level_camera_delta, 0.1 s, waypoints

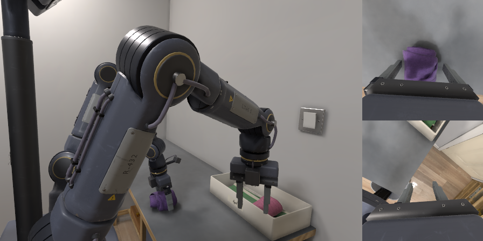R 198 289 505, 8 100 4, 91 -5 -40, 52. L -50 440 786, 19 98 9, 45 0 -90, 110. Base. Camera 1231, 1 14 99, 100 -4 0

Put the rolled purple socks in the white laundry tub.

R501500499500500500500 L502512501500500499500 B500499500
